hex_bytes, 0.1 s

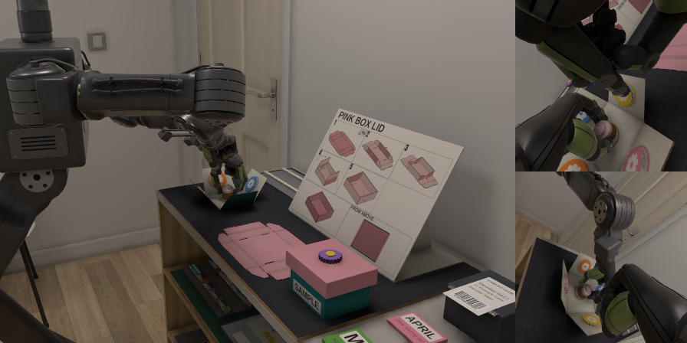R -100 436 1299, 15 96 24, 5 -25 97, 0, tips 21 44 80, 17 48 125, 6 43 74, -10 40 66, -22 39 60. L -82 519 1378, 1 100 0, -100 1 5, 28, tips 15 -24 124, 24 -67 126, 6 -68 126, -10 -42 57, -22 -41 52. Base. Camera 1362, 0 32 95, 100 0 0

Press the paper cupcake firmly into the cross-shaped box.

7BF799766800800800FFF800800800800800800800800800800800800800800800800800800800800800DAD80080C800800800800800800800800800800800800800800800800
